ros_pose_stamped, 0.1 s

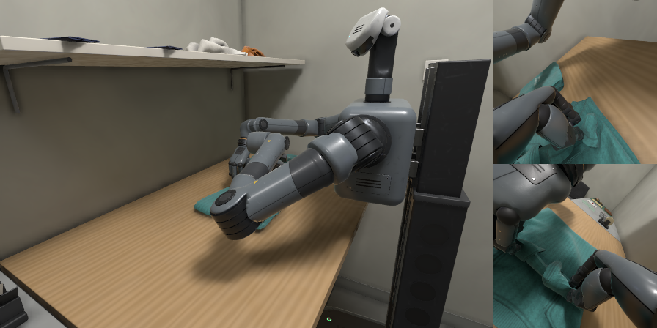R 517 -80 850, -1 0 -100, 9 100 0, 2, tips 16 34 124, 24 51 125, 6 53 125, -13 48 121. L 357 -64 850, -1 0 -100, 9 100 0, 2, tips 15 -31 124, 24 -50 125, 6 -50 125, -13 -49 121. Base. Camera 27 836 1251, 43 -85 -31, -89 -45 -3
right_pose: {position: {x: 0.5172, y: -0.0798, z: 0.8496}, orientation: {x: -0.046, y: -0.999, z: 0.002, w: 0.004}}
right_gripper: {position: 0.0020}
right_thumb: {thumb_x: 0.0157, thumb_y: 0.0338, thumb_z: 0.1240}
right_index: {index_x: 0.0238, index_y: 0.0513, index_z: 0.1251}
right_middle: {middle_x: 0.0056, middle_y: 0.0534, middle_z: 0.1255}
right_ring: {ring_x: -0.0127, ring_y: 0.0483, ring_z: 0.1214}
left_pose: {position: {x: 0.3571, y: -0.0644, z: 0.8496}, orientation: {x: -0.047, y: -0.999, z: 0.001, w: 0.005}}
left_gripper: {position: 0.0025}
left_thumb: {thumb_x: 0.0153, thumb_y: -0.0312, thumb_z: 0.1235}
left_index: {index_x: 0.0237, index_y: -0.0501, index_z: 0.1248}
left_middle: {middle_x: 0.0056, middle_y: -0.0503, middle_z: 0.1251}
left_ring: {ring_x: -0.0127, ring_y: -0.0489, ring_z: 0.1213}
base: {forward: 0.0000, left: 0.0000, turn_left: 0.000}

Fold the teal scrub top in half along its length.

right_pose: {position: {x: 0.5180, y: -0.0721, z: 0.8654}, orientation: {x: -0.045, y: -0.999, z: 0.002, w: 0.003}}
right_gripper: {position: 0.0000}
right_thumb: {thumb_x: 0.0229, thumb_y: 0.0765, thumb_z: 0.1019}
right_index: {index_x: 0.0219, index_y: 0.0260, index_z: 0.1122}
right_middle: {middle_x: 0.0056, middle_y: 0.0389, middle_z: 0.1178}
right_ring: {ring_x: -0.0121, ring_y: 0.0473, ring_z: 0.1214}
left_pose: {position: {x: 0.3584, y: -0.0562, z: 0.8650}, orientation: {x: -0.047, y: -0.999, z: 0.001, w: 0.005}}
left_gripper: {position: 0.0000}
left_thumb: {thumb_x: 0.0223, thumb_y: -0.0731, thumb_z: 0.1033}
left_index: {index_x: 0.0218, index_y: -0.0249, index_z: 0.1113}
left_middle: {middle_x: 0.0056, middle_y: -0.0359, middle_z: 0.1169}
left_ring: {ring_x: -0.0121, ring_y: -0.0473, ring_z: 0.1205}
